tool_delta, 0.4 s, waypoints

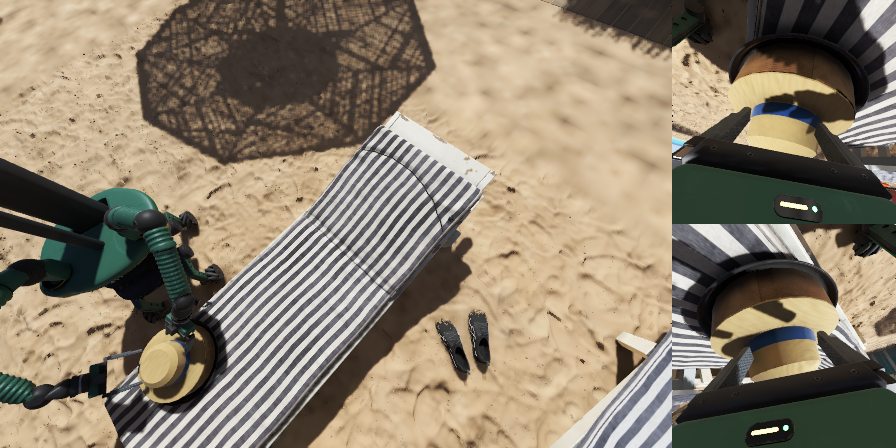R -899 1082 -195, 70 67 23, -25 -7 97, 110. L -750 1079 -93, -44 70 -56, 82 5 -57, 110. Base. Camera 1532, -6 93 36, 100 7 0

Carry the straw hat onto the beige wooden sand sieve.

R506586379500499500500 L520421371501500500500 B500500500
